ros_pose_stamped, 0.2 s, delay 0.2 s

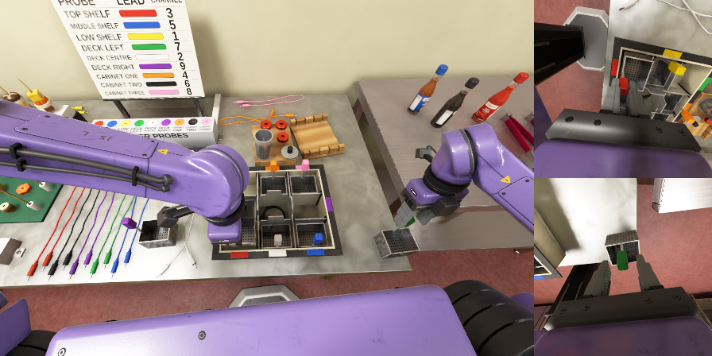R 280 -371 134, -20 0 -98, 2 -100 0, 46. L 273 45 179, 0 -1 -100, 100 -6 0, 16. Base. Head -6 57. Camera 120 -7 621, 54 -5 -84, -10 -100 0
right_pose: {position: {x: 0.2800, y: -0.3709, z: 0.1339}, orientation: {x: -0.995, y: -0.009, z: 0.101, w: 0.000}}
right_gripper: {position: 0.0461}
left_pose: {position: {x: 0.2725, y: 0.0453, z: 0.1792}, orientation: {x: 0.728, y: 0.685, z: -0.004, w: 0.001}}
left_gripper: {position: 0.0159}
base: {forward: 0.0000, left: 0.0000, turn_left: 0.000}
head: {pan: -0.100, tilt: 1.000}

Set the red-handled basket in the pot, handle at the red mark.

right_pose: {position: {x: 0.2801, y: -0.3701, z: 0.1228}, orientation: {x: -0.995, y: -0.010, z: 0.100, w: -0.001}}
left_pose: {position: {x: 0.2717, y: 0.0456, z: 0.1332}, orientation: {x: 0.729, y: 0.685, z: -0.004, w: 0.002}}
left_gripper: {position: 0.0000}
base: {forward: -0.0001, left: 0.0000, turn_left: 0.000}
head: {pan: -0.101, tilt: 0.999}
